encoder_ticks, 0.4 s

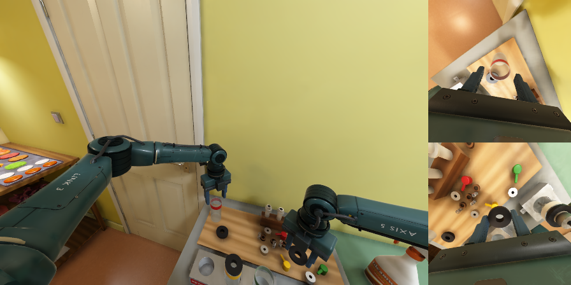R joints 88 37 -103 107 -95 78 -77, 426 -133 114, 0 -1 -100, -54 -84 0, 48. L joints 93 29 -106 79 95 -76 94, 538 157 131, 0 0 -100, 71 -71 0, 66. Torso joints 329. Base. Camera 117 28 588, 86 28 -42, 31 -95 0
3054,2470,879,3262,962,2931,1175,48,3102,2380,844,2944,3130,1183,3114,66,329,0,0,2048

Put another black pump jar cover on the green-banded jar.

3082,2357,906,3363,983,2971,1521,43,3101,2378,843,2944,3127,1184,3116,66,330,0,0,2048
